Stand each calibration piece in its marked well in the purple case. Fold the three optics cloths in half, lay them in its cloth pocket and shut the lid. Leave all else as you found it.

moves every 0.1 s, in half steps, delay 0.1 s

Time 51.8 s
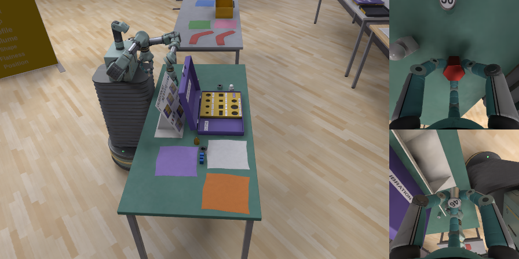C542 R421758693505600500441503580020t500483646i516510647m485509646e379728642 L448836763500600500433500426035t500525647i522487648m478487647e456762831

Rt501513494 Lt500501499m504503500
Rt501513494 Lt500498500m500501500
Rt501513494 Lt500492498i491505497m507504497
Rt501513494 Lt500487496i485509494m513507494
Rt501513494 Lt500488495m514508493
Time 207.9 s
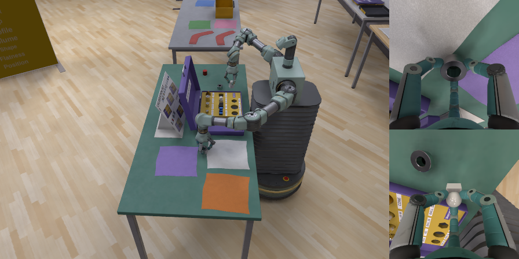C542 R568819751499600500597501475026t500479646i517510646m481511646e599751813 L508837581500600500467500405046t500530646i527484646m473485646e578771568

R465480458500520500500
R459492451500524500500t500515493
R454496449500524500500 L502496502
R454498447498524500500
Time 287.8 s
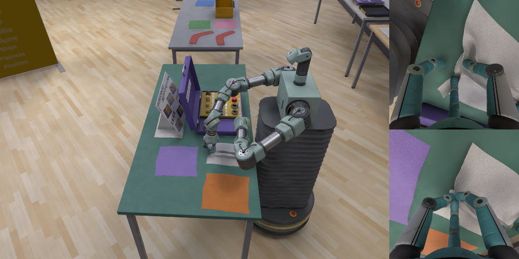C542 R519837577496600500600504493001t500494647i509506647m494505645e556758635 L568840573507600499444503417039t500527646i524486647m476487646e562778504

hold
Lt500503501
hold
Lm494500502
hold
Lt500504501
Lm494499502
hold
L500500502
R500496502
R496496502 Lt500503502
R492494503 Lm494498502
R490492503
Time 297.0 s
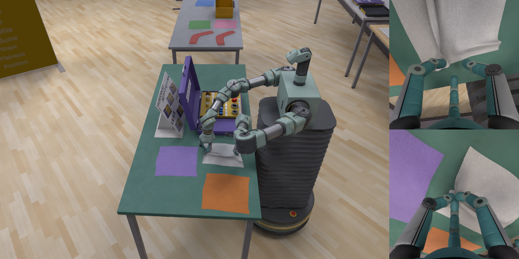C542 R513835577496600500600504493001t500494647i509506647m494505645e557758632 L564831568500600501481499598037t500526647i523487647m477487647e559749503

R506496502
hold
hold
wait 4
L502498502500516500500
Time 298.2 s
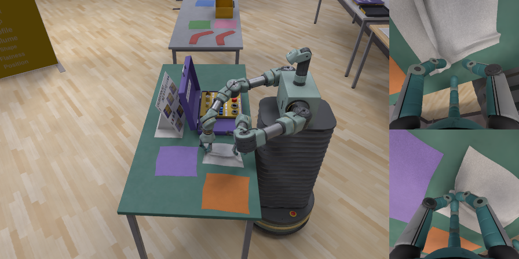C542 R514835577496600500600504493001t500494647i509506647m494505645e557758632 L564831568500600500504500600037t500526647i523487647m477487647e559747503

L500498498500544500500
L498496498500544500500
L496498498500544498500
L496498498502544498500
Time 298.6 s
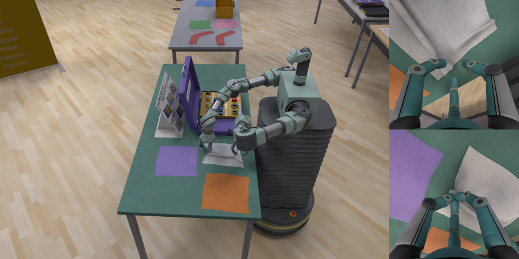C542 R514835577496600500600504493001t500494647i509506647m494505645e557758632 L564831567501600500532500595037t500526647i523487647m477487647e559745503

L494498498502544498500
L492498497502544498500
L492500497500544498500
L492500497502544500500
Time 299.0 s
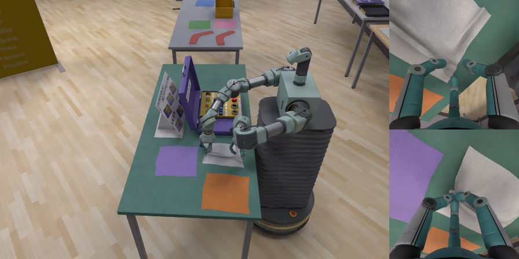C542 R514835577496600500600504493001t500494647i509506647m494505645e557758632 L562832567502600501558498582037t500526647i523487647m477487647e560743503

L494498498502544500500
L494498496502544498500
L494498498500544498500
L492500499500544498500
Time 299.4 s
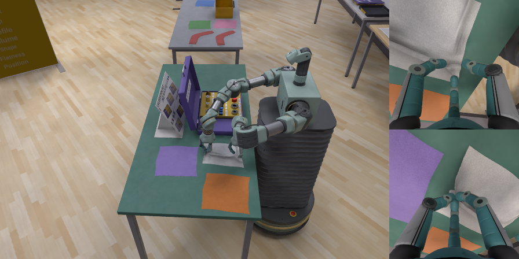C542 R514835577496600500600504493001t500494647i509506647m494505645e557758632 L560832566504600501578496562037t500526647i523487647m477487647e560740503

L492500499500544498500e497484508
L492498497502544498500e500484504
L494498496502544498500e500488504
L494498498502544500500e502506494
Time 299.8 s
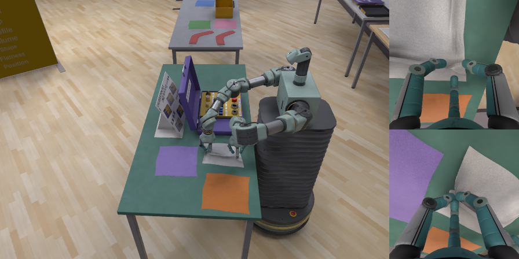C542 R514835577496600500600504493001t500494647i509506647m494505645e557758632 L559832565505600501593495537037t500526647i523487647m477487647e560738504

L494500498502544500500
L494500496500544498500
L492500497500544498500
R504502504 L494502498500542498500
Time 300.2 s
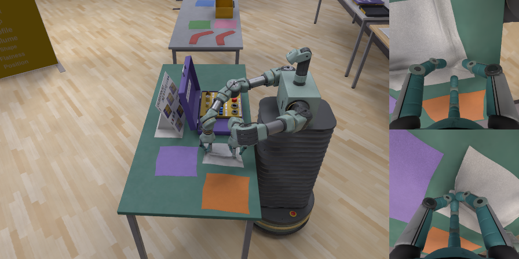C542 R514835577496600500600504493001t500494647i509506647m494505645e557758632 L557833564507600500599493510037t500526647i523487647m477487647e560738505

R504504504500500502500 L496506500502536498500
R506508502 L498512500502524500500e498516498
R506506502498500504500 L500518500e498530496
R506508502 L502522500e498536494
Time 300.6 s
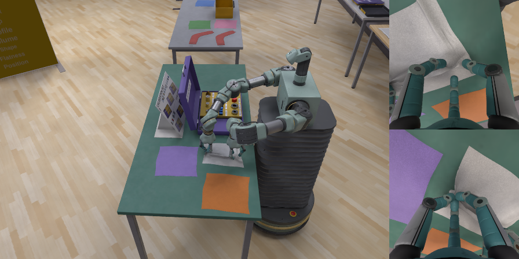C542 R514836577495600500600505493001t500494647i509506647m494505645e557759633 L556835564507600500599493492037t500526647i523487647m477487647e559740505

R504506502 L502520502e496532500
R506508502500500502500 L502514502e498524498
R506506502 L502510502
hold
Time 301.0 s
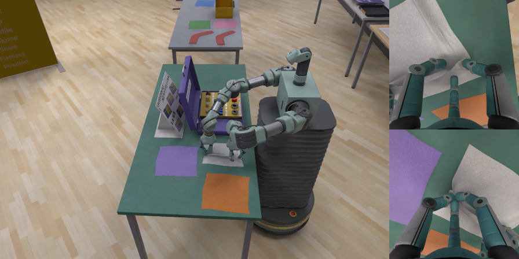C542 R514838577494600500600506493001t500494647i509506647m494505645e557760634 L556838564507600500599493492037t500526647i523487647m477487647e559744504

R504502504
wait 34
L502498502
L502500502
L502502502
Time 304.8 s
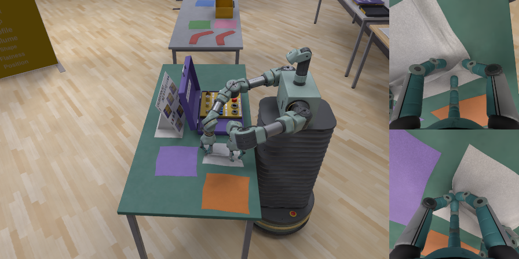C542 R514838577493600500600507493001t500494647i509506647m494505645e557760634 L556839564507600500599493492037t500526647i523487647m477487647e559744504

L502502502
L502502502
L502502502
hold
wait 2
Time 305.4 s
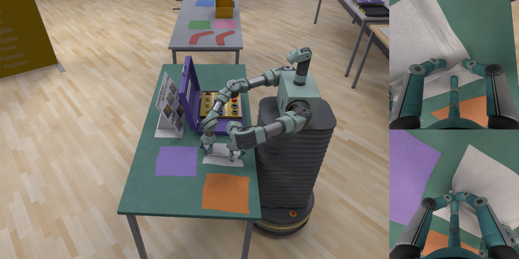C542 R514838577493600500600507493001t500494647i509506647m494505645e557760634 L556840564507600500599493493037t500526647i523487646m477487646e559745504

R504500502
Li501499500m500499500
Lt500503500i503498500m498498500
Rt500518486i474484478m520487482 Lt500511500i511493500m489493500
R502500502t500488499i503501497m492503499 L504500502t500519500i521487500m480487500
R500500502t500462500i531517500m466519502 L506500504t500524500i531481499m469481499
R498498502t500456501i537522500m461523503 L506500504t500523500i536479496m464478497
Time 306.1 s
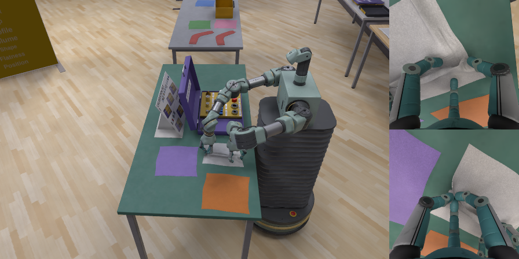C542 R514838577494600500600506493019t500480647i514508645m485508645e557760633 L557840564507600500599493492071t500545647i537478646m464478646e559745504

R498496502500502502500i533520501m467519502 L506500504i532482495m468481496
Rt500485499i516510499m484509499 Li514493498m476486496
R500496502i505503499m495503499 L506500504i496503502
R500496504t500499500 Li489507504m508505503
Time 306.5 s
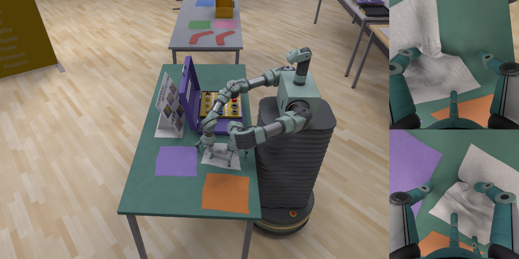C542 R513838577493600500599507492090t500447647i546527647m454527647e557760633 L557840564507600500599493492125t500560647i563464644m432460642e558745505

R498498504 L506498506i488507503m515509504
L508500503i489506503m515509504
R500502502 L508502503i490506502m512508503
R498502502 L508502503498500498500i491506501m511507502
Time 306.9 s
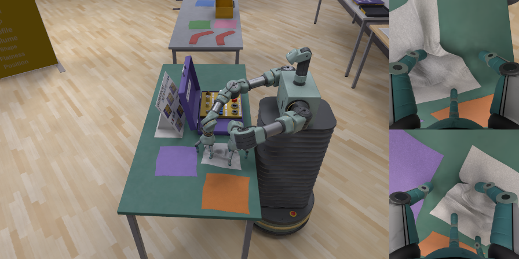C542 R513839578493600500599507492090t500447647i546526646m454527646e557761633 L557840565506600500600494492113t500560647i555467646m441465645e558745505

R498502502 L510502503i491506501m512508502
R498500502 L510500503m512508502
R500500502 L510500503i492505501m511507501
R498500502i500499501 L510502503
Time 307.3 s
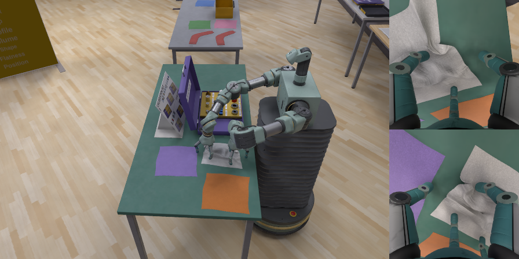C542 R512839577493600500599507492090t500447647i546527646m454527646e557761632 L558839566506600499600494493103t500560647i550471647m448470647e558745506

L510502503i495504500
R498500504 L510502503i497504500
R498502504 Lm503503501
R496500504i500497500 L508500505i499503501
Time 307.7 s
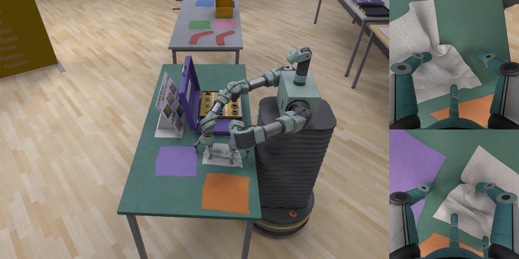C542 R512839577493600501599507492091t500447647i546529647m454527646e558762631 L559839566506600499600494493099t500560647i548471647m451471647e558745506

Ri500496500 L510500505i500502501m502503501
R496500502i500495500 L510502505i501502500m502503500
R498500502 Li503502500m501502500
R498500502i500495501 L508502503i504502500m500502500
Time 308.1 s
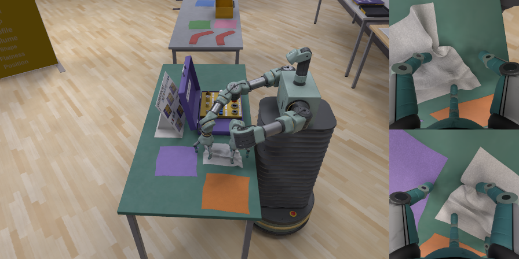C542 R511839577493600501599507492091t500447647i546528646m454527646e558762630 L560839566506600499600494493099t500560647i547471647m451471647e557745506

Ri499495501 L508500503i505502500m500502500
R498500504 Li505501500m499502500
R498500504 Li505501500m499501500
R496500504i499494500 L504502502i505501500
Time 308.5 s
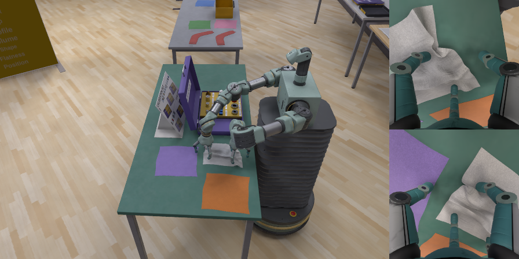C542 R510839578493600501599507492091t500447647i546528647m454527646e558762630 L560839567507600500600493493101t500560647i550470647m450472647e557745506

Lm499500500
R498500502i499495500 Li505501500m498499500
R498500502
R498500502
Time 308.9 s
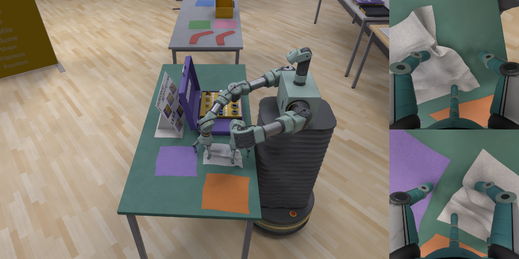C542 R509839578493600501599507492090t500447647i547526647m454527646e558762629 L560839567507600500600493493102t500560647i552470647m450472647e557745506

R498500504 Li504501499m497499499
Ri498497500 Lm497498499
hold
Li502501500m497498500
Li501501500
Rt500502500i497496500m502498500 L502500502t500497500i498502501m502501501
R500492502t500510500i490494500m510494500 L502492502t500489500i489505501m510506501
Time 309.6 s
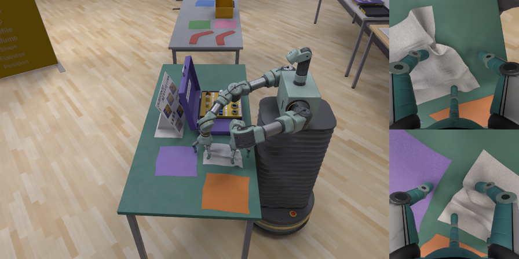C542 R509839578493600501599507492090t500447647i546526647m454527646e559763629 L560839567507600499600493493104t500559647i554470646m449471646e557745506

R500482502t500506500i492495500m508495500 L502484502t500489499i488506500m511506500
R502466502t500501500i499500500m501499500 L502470502t500492500i489505500m510505500
R506456506t500504500i497499500m503498500 L504458504t500496500i490505500m504502500
R507454514500496500500t500513498i484492497m515491497 L507456510500502500500t500497500i495502500m504502500
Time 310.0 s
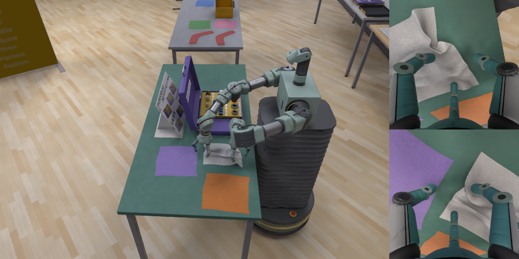C542 R509835578493600500599507492076t500454647i540523647m460523646e558759630 L560835567507600499599493493079t500548647i541477647m460477647e558742506

R506460522500492498500t500502500i498499500m501499500 L507462516500504502500t500496500i496502500m504502500
R507472534498488496500t500499500i501500501m499500501 L508472525500508502500t500495500i498501500
R507482544498486494500i505503501m495503501 L509482535498512504500t500498500i497502500m503502500
R508490552498482494500 L511488545498514504500t500490498i486508497m513508497
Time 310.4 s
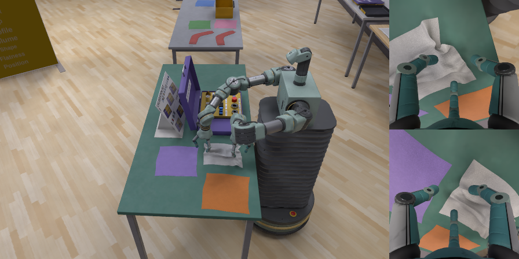C542 R509829583495600499600505499067t500458647i536521647m464520647e556754638 L561830571506600499599494488070t500544647i537479647m463479647e557739509

R508492554500482494500 L514492549498514504500t500497499i497502499m503502499
R508494556500480494500 L514494549500514504500t500500501i503498500m497499500
R508494554500482494500 L514496549500516506500t500504501
R508494548498482494500 L514496549500516506500
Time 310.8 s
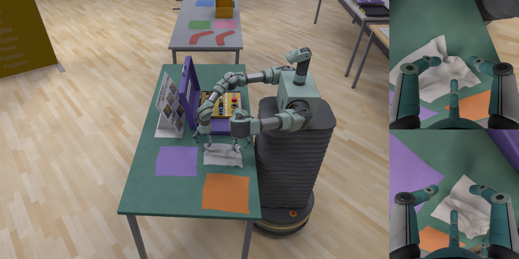C542 R510829593499600498599502511068t500458647i536521647m464521646e554753648 L563829579503600498598497479065t500541647i535480646m465480646e553738519

R507496542498486496500 L516494549500516506500
R507496534500488496500 L513494545500514504500
R506496524500492498500t500501500 L513496537500512504500
R505496514 L508496527500508502500
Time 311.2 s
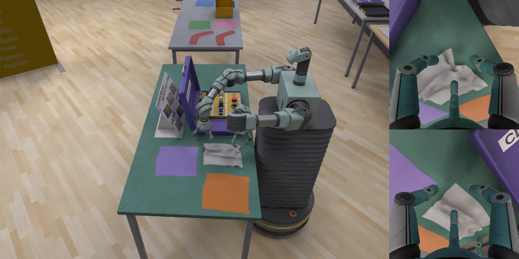C542 R511828599501600498598499519068t500458647i536521647m464521646e553752654 L565828588499600498595500470068t500542646i536479646m464480646e550737529

L507496520500506502500
L505496514
hold
L502498502
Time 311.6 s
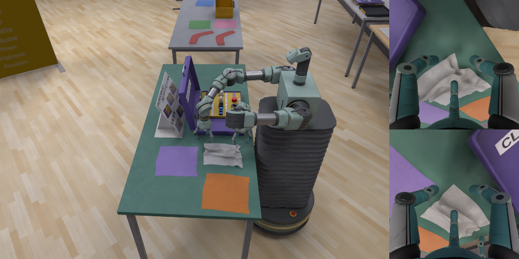C542 R511828599501600497598499519068t500458647i536521647m464521646e553752655 L566828590499600498594501467068t500542646i536479646m464480646e549737532

hold
hold
R502504502 L502504502500504500500
R502510502 L502512502500508500500
R504520502 L502522502500514502500
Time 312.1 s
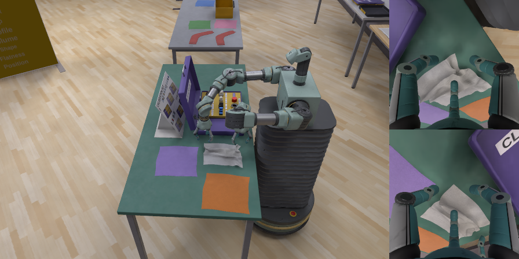C542 R511829600501600497598499519068t500458647i536521647m464521646e553752655 L566829590499600498594501465068t500542646i536479646m464480646e549738532

R504526500 L504528502500518502500
R504530500 L504532504500520502500
R504530500 L504530504500520500500
R504526502502500500500 L502528502500518500500
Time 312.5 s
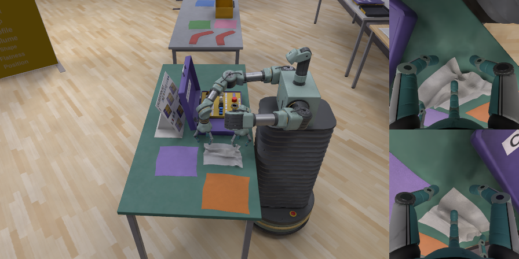C542 R511835599501600497598499519068t500458647i536521647m464521646e553756654 L566835591498600499589501454068t500542646i536479646m464480646e548741534

R504522502 L504522502500514500500
R502516502 L504516502500510502500
R502512500500500500500 L502510502500508502500
hold
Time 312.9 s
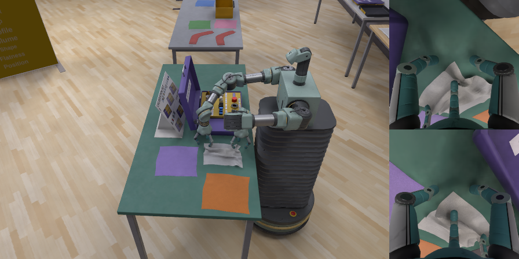C542 R511839599502600498598499519068t500458647i536521647m464521646e553759653 L566839591497600499585502447068t500542646i536479646m464480646e547743536

hold
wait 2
R504500502 L502500502
R504502502 L502502502
R504504502 L502504502
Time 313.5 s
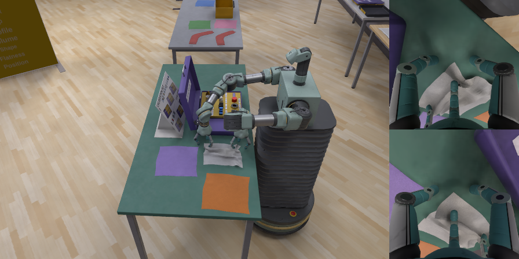C542 R511840599502600498598499519067t500458647i536521646m464521646e553759652 L566839591497600499585502447068t500542646i536479646m464480646e547744536

R502504502 L502504500
L502504500
hold
Rt500499500 Li500501501
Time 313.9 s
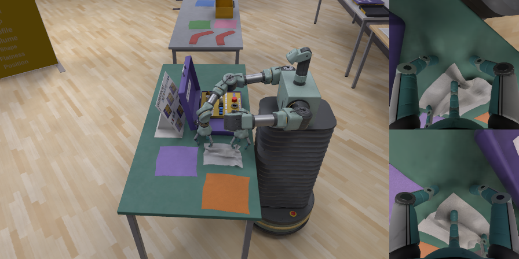C542 R511840599502600499598499519067t500459647i536521646m464521646e553759652 L566840591497600499585502447068t500542646i536478646m464480646e547744536

hold
L502502500t500500501
Ri501500501
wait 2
R504502502t500504500i497498501m503498500 Lt500495500i497503500m504501500
Rt500505500i496497500m504498500 L500502500i496503500m504502500
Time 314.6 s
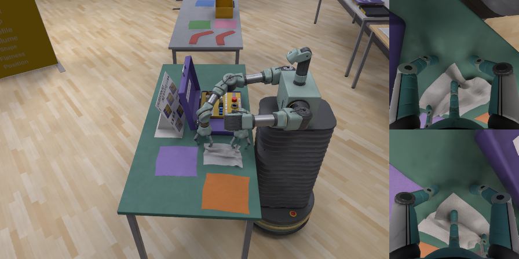C542 R511840599502600499598499519067t500458646i536521646m464521646e553759652 L566840591498600499585502447068t500542647i536479647m464480646e547744535

R506502500m504498500 L498502498t500494500m504502500
R506502496t500505500i496497500m504498500 L496502498t500494500i496503500m504502501
R508502493t500505500m504498500 L494502496t500494500i495503500
R508502493t500505500m504498500 L494502496t500494499m504502500
